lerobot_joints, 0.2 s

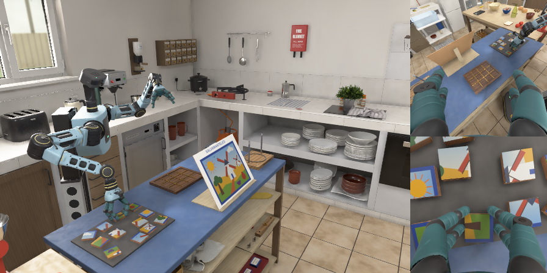R joints 77 137 -112 139 -126 55 -22, 199 -506 29, 18 -25 -95, -81 -58 0, 29, tips 19 -22 131, 19 23 131, -19 35 131, -19 -34 131. L joints 77 39 -31 100 -73 89 -116, 464 85 436, 15 -80 -57, -99 -9 -13, 112, tips 19 66 131, 19 -66 131, -19 -66 131, -19 66 131. Torso joints 726. Base. Camera 389 -1820 848, 17 93 -32, 98 -18 -2
{"right_j1.pos": 77.1, "right_j2.pos": 136.9, "right_j3.pos": -111.7, "right_j4.pos": 138.5, "right_j5.pos": -126.2, "right_j6.pos": 54.8, "right_j7.pos": -21.7, "right_grip.pos": 26, "right_thumb_x.pos": 18.6, "right_thumb_y.pos": -22.4, "right_thumb_z.pos": 130.8, "right_index_x.pos": 18.6, "right_index_y.pos": 22.7, "right_index_z.pos": 131.0, "right_middle_x.pos": -18.6, "right_middle_y.pos": 35.5, "right_middle_z.pos": 131.3, "right_ring_x.pos": -18.6, "right_ring_y.pos": -34.1, "right_ring_z.pos": 131.2, "left_j1.pos": 76.7, "left_j2.pos": 39.1, "left_j3.pos": -30.7, "left_j4.pos": 99.8, "left_j5.pos": -73.0, "left_j6.pos": 89.5, "left_j7.pos": -115.5, "left_grip.pos": 100, "left_thumb_x.pos": 18.6, "left_thumb_y.pos": 66.1, "left_thumb_z.pos": 131.0, "left_index_x.pos": 18.6, "left_index_y.pos": -66.2, "left_index_z.pos": 131.0, "left_middle_x.pos": -18.6, "left_middle_y.pos": -66.2, "left_middle_z.pos": 131.0, "left_ring_x.pos": -18.6, "left_ring_y.pos": 66.2, "left_ring_z.pos": 131.0, "t1.pos": 726.1, "forward.pos": 0.0, "left.pos": 0.0, "turn_left.pos": 0.0}

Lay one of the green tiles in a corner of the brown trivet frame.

{"right_j1.pos": 76.6, "right_j2.pos": 138.2, "right_j3.pos": -109.6, "right_j4.pos": 139.5, "right_j5.pos": -124.6, "right_j6.pos": 55.5, "right_j7.pos": -22.8, "right_grip.pos": 15, "right_thumb_x.pos": 18.6, "right_thumb_y.pos": -17.0, "right_thumb_z.pos": 128.8, "right_index_x.pos": 18.6, "right_index_y.pos": 13.1, "right_index_z.pos": 127.5, "right_middle_x.pos": -18.6, "right_middle_y.pos": 21.3, "right_middle_z.pos": 128.8, "right_ring_x.pos": -18.6, "right_ring_y.pos": -19.8, "right_ring_z.pos": 128.7, "left_j1.pos": 76.6, "left_j2.pos": 39.2, "left_j3.pos": -30.6, "left_j4.pos": 99.9, "left_j5.pos": -73.0, "left_j6.pos": 89.5, "left_j7.pos": -115.5, "left_grip.pos": 100, "left_thumb_x.pos": 18.6, "left_thumb_y.pos": 66.1, "left_thumb_z.pos": 131.0, "left_index_x.pos": 18.6, "left_index_y.pos": -66.2, "left_index_z.pos": 131.0, "left_middle_x.pos": -18.6, "left_middle_y.pos": -66.2, "left_middle_z.pos": 131.0, "left_ring_x.pos": -18.6, "left_ring_y.pos": 66.2, "left_ring_z.pos": 131.0, "t1.pos": 726.2, "forward.pos": 0.1, "left.pos": -0.2, "turn_left.pos": 0.0}
